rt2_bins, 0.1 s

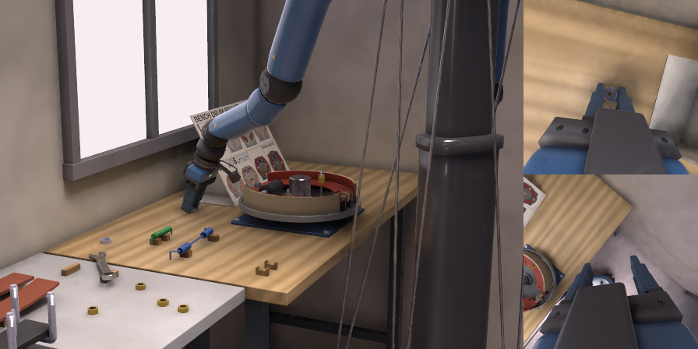R 427 -370 1093, 42 0 -91, 0 -100 0, 69. L 567 352 798, 29 24 -93, 64 -77 0, 26. Base. Camera -1552 1109 1412, 89 -40 -23, -42 -91 0

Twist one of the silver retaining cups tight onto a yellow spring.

0 128 128 128 128 128 128 67 128 128 133 128 128 128 252 128 128 128
